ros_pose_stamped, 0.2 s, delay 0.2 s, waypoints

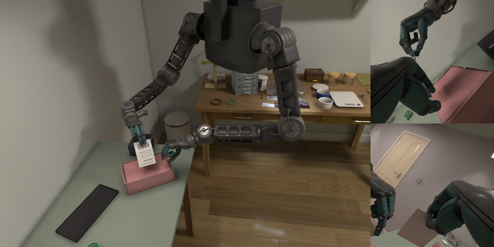R 525 -53 223, 20 68 -70, 19 68 71, 0, tips 15 41 123, 23 53 125, 6 53 125, -10 43 56. L 450 14 126, 52 -14 -84, -68 53 -51, 9, tips 15 -30 125, 16 -64 125, 6 -44 74, -10 -40 66. Base. Camera 876 829 925, -46 -69 -55, -80 60 -7
right_pose: {position: {x: 0.5254, y: -0.0529, z: 0.2235}, orientation: {x: 0.127, y: 0.914, z: 0.381, w: 0.055}}
right_gripper: {position: 0.0000}
right_thumb: {thumb_x: 0.0148, thumb_y: 0.0411, thumb_z: 0.1234}
right_index: {index_x: 0.0228, index_y: 0.0527, index_z: 0.1249}
right_middle: {middle_x: 0.0063, middle_y: 0.0528, middle_z: 0.1245}
right_ring: {ring_x: -0.0101, ring_y: 0.0433, ring_z: 0.0561}
left_pose: {position: {x: 0.4497, y: 0.0137, z: 0.1263}, orientation: {x: -0.448, y: 0.849, z: -0.192, w: 0.206}}
left_gripper: {position: 0.0085}
left_thumb: {thumb_x: 0.0152, thumb_y: -0.0302, thumb_z: 0.1246}
left_index: {index_x: 0.0155, index_y: -0.0639, index_z: 0.1252}
left_middle: {middle_x: 0.0064, middle_y: -0.0436, middle_z: 0.0740}
left_ring: {ring_x: -0.0100, ring_y: -0.0401, ring_z: 0.0658}
base: {forward: 0.0000, left: 0.0000, turn_left: 0.000}

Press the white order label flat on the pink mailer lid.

right_pose: {position: {x: 0.5264, y: -0.0532, z: 0.2134}, orientation: {x: 0.127, y: 0.914, z: 0.381, w: 0.055}}
right_thumb: {thumb_x: 0.0163, thumb_y: 0.0474, thumb_z: 0.1208}
right_index: {index_x: 0.0218, index_y: 0.0477, index_z: 0.1229}
right_middle: {middle_x: 0.0059, middle_y: 0.0492, middle_z: 0.1217}
right_ring: {ring_x: -0.0101, ring_y: 0.0434, ring_z: 0.0561}
left_thumb: {thumb_x: 0.0150, thumb_y: -0.0303, thumb_z: 0.1246}
left_index: {index_x: 0.0154, index_y: -0.0637, index_z: 0.1252}
left_middle: {middle_x: 0.0063, middle_y: -0.0430, middle_z: 0.0733}
left_ring: {ring_x: -0.0099, ring_y: -0.0401, ring_z: 0.0659}
base: {forward: 0.0001, left: -0.0002, turn_left: 0.000}
